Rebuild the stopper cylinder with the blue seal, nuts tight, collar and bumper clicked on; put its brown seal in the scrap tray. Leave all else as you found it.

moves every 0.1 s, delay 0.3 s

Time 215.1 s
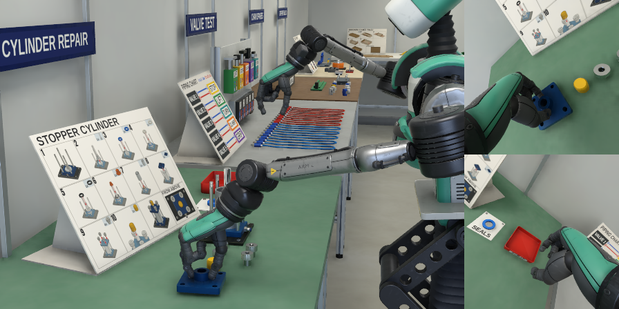C513 R530576716500600500402500519023t515520624i515573625m506544575r490540566l478539560e621559753 L489625549499600500598501479012t516472624i515433625m507455563r490457556l478458551e582553502

hold
hold
L500500500t500490498i502510498
Lt500498500i500502500
L501499500t500501500i500499500
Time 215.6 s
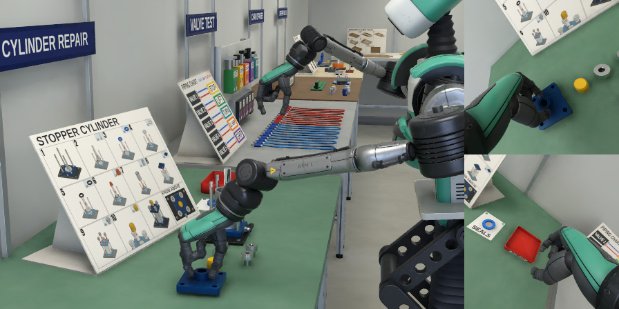C513 R529576716500600500402500519023t515520624i515573625m506544575r490540566l478539560e621559753 L489625549500600500598500479012t516472624i515433625m507455563r490457556l478458551e582553502

Lt500501500i500498500
Lt500502500i500498500
L500500500t500502500i500498500
Lt500505500i500496500m500501503r500502502l500501502
Lt500505500i500497500m500501507r500501504l500501503
Lm500502507r500502507l501503504
Lm499500506r500501506l501501505
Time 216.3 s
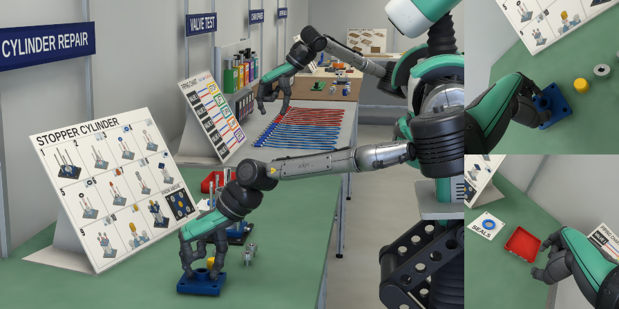C513 R529576716500600500402500519023t515520624i515573625m506544575r490540566l478539560e621559753 L489625549500600500598500479018t516475625i515430625m507455563r490457556l478458551e582553502

Lm499500505r500501503
Lm500500502r500500502l500500503
L500493500m500500502r500500502
L500477500l500500502
L500462500506500498500r500500502
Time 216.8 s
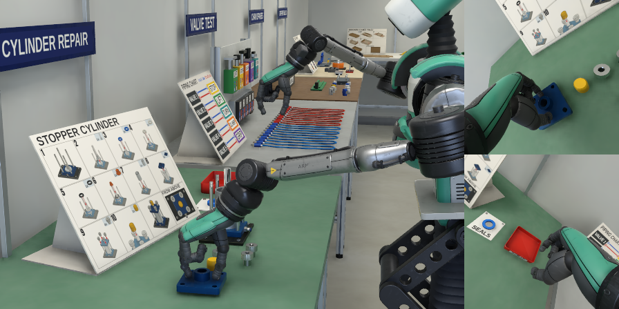C513 R529576716500600500402500519023t515520624i515573625m506544575r490540566l478539560e621559753 L489625549500600500598500479023t515479625i515427625m506457573r490459563l479461557e582553502

L501455499521500495500
L501454505529500494500
L503460522520500496500
L505469540
L507474549
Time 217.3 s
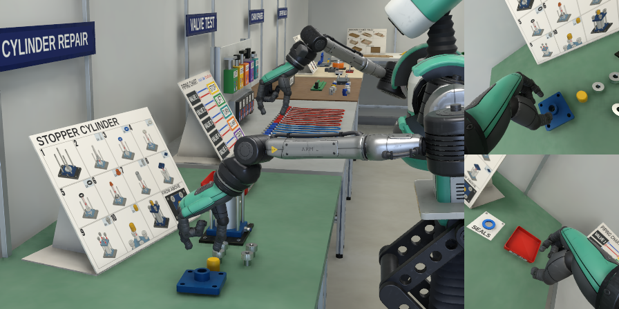C513 R529576716500600500402500519023t515520624i515573625m506544575r490540566l478539560e621559753 L489609550504598519598500480023t515479625i515427625m506457574r490459566l478461559e586553501

L508476551
L508476550501500500500
L508478549
L508483551e471488512
L508489553e468486516
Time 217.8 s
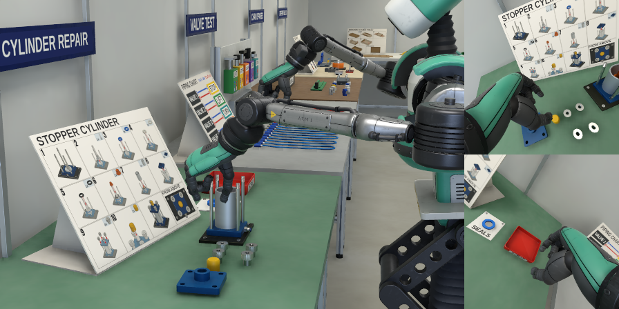C513 R529576716500600500402500519023t515520624i515573625m506544575r490540566l478539560e621559753 L492593573506595530598500480023t516479625i515427625m506457574r490459566l478461559e582551502

L509495555e466486519
L509499555e465487523
L509499554e466486527
L508500550
L507500542
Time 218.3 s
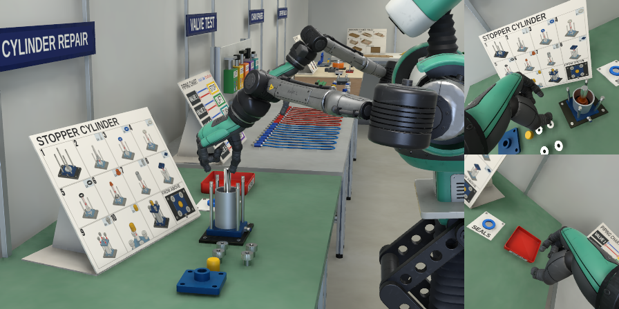C513 R529576716500600500402500519023t515520624i515573625m506544575r490540566l478539560e622558753 L496587601506595530598500480023t516479625i515427625m506457574r490459566l478461559e567545509

L505499531
L503500516
hold
L500499499
hold
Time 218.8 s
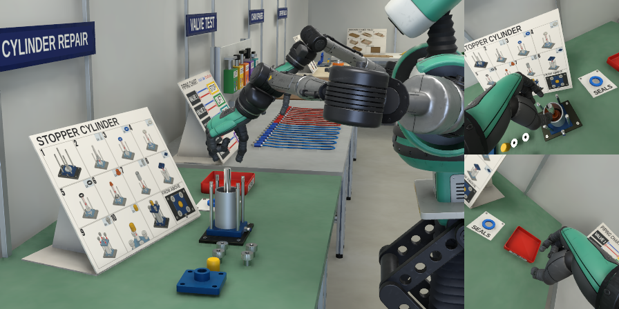C513 R529576716500600500402500519023t515520624i515573625m506544575r490540566l478539560e621559753 L499587623506595530598500480023t516479625i515427625m506457574r490459566l478461559e551539522

hold
L500510500t499498500i500502500
L500521500t499495500i500506500
L500524500
L500519500t500497499i500504499e498503502
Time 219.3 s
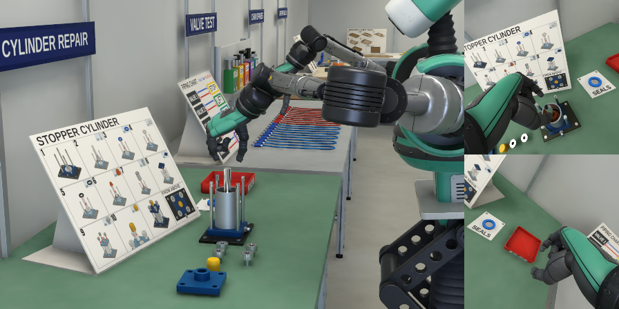C513 R529576716500600500402500519023t515520624i515573625m506544575r490540566l478539560e622559753 L499587623506595531598500480023t515479625i515427625m506457574r490459566l478461559e551539523

L500511500t501491498i501509498m500499499r500500499l501500499
Lt500498500i500503500m500499501r500501500l501500500
Lt501493499i501507499m500500499r500500499l500500499
Lt500503501i500496501m500500501r500500501l500500501
hold
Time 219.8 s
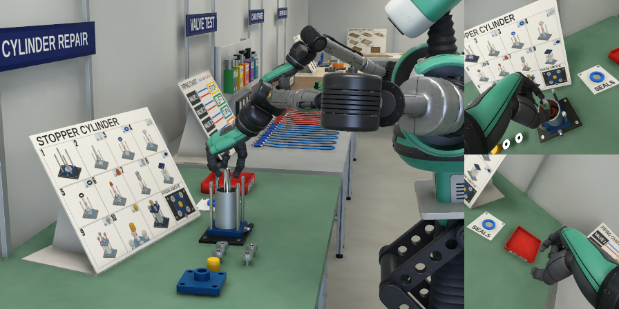C513 R529576716500600500402500519023t515520624i515573625m506544575r490540566l478539560e621559753 L499597623506595531598500480010t515471623i516436624m506457573r490459565l479461559e550542523

Li499495501
hold
L500500499
hold
hold
hold
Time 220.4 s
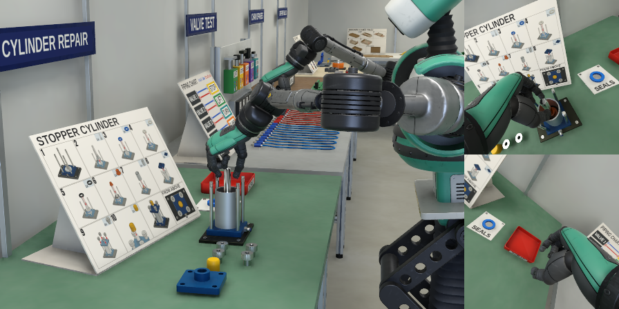C513 R529576716500600500402500519023t515520624i515573625m506544575r490540566l478539560e621559753 L499597623506595531598500480013t515473624i515433625m506456574r490460566l479461560e550542523

Lt500495500i500505500
hold
Lt500495500i500506500
Lt500496500i501506500
Lt500496500i501506500
Lt500498500i500502500
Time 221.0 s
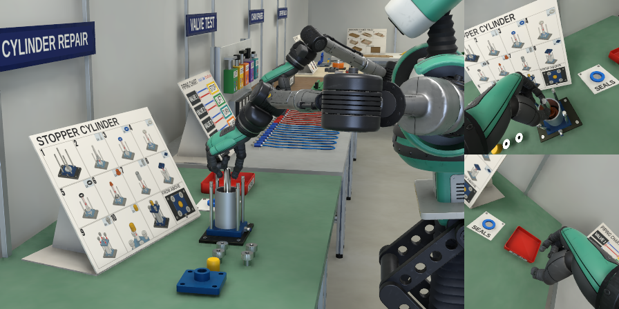C513 R529576716500600500402500519023t515520624i515573625m506544575r490540566l478539560e621559753 L499597623506595531598500480007t515469624i515437626m506456574r490460566l479461560e550542523

Lt500496499i500505498r500500499
Lt500492497i501509496m500500497r500500497l500500498
Lt501489496i502512495
Li502511496m500500497r500500497l501500497
Lt501489497i502511497m500500497r500500497
Lm500500497l501499498
L500493500m500500497r499500497l500500498
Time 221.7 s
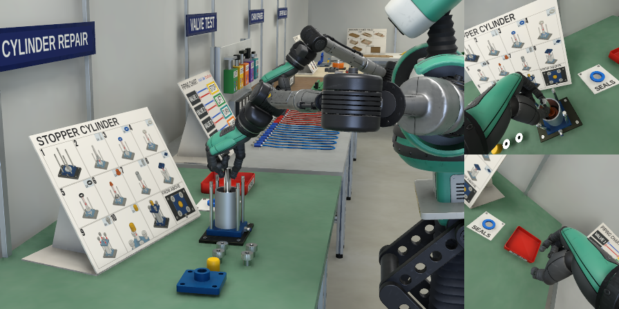C513 R529576716500600500402500519023t515520624i515573625m506544575r490540566l478539560e621559753 L499597623506595531598500480003t515467624i516441625m506456573r490460564l479461559e550542523

L501482500
R501505495496500501500 L500472500m500500497r500500497l500500498
R503514486489500503500 L500469500
R504522478482500504500 L501469500m500500497r500499497l500499498
R505528472477500505500 L501469500
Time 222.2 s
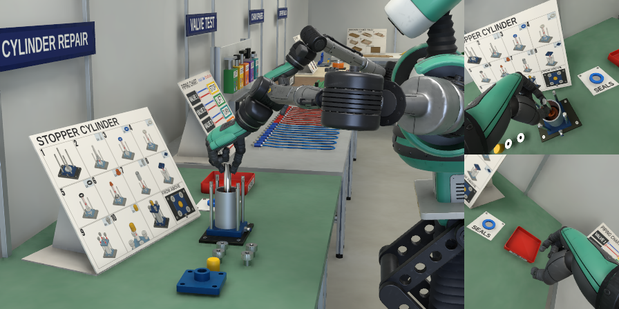C513 R529576715500600499402500519023t515520624i515573625m506544575r490540566l478539560e621559753 L499592623506595531598500480003t515467624i516441626m506456568r490460560l479460555e550541523

R505532469474500506500 L500470501m500499497l500499498e501486504
R505533468474500506500 L500469501e501486504
R503534468476501506500 L503469503r500498499l500499499
R502535467479501505500 L506471508
R500535467485500504500 L513478518
